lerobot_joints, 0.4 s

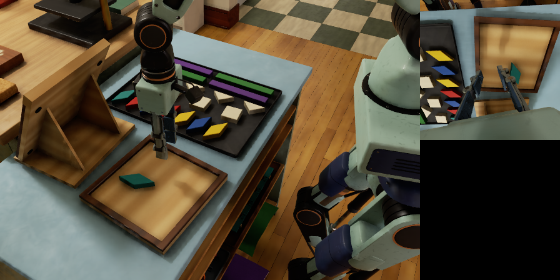R joints -10 39 4 108 -4 33 19, 491 103 85, 0 0 -100, 5 100 0, 42. Torso joints 405. Base. Camera 253 678 689, 17 -70 -70, -97 -23 0
{"j1.pos": -9.5, "j2.pos": 38.7, "j3.pos": 3.9, "j4.pos": 108.3, "j5.pos": -4.5, "j6.pos": 32.8, "j7.pos": 19.4, "grip.pos": 31, "t1.pos": 405.0, "forward.pos": 0.0, "left.pos": 0.0, "turn_left.pos": 0.0}

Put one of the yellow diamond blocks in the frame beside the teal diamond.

{"j1.pos": 5.7, "j2.pos": 32.8, "j3.pos": 8.5, "j4.pos": 122.3, "j5.pos": -11.5, "j6.pos": 25.3, "j7.pos": -5.4, "grip.pos": 31, "t1.pos": 405.0, "forward.pos": 0.0, "left.pos": 0.0, "turn_left.pos": 0.0}
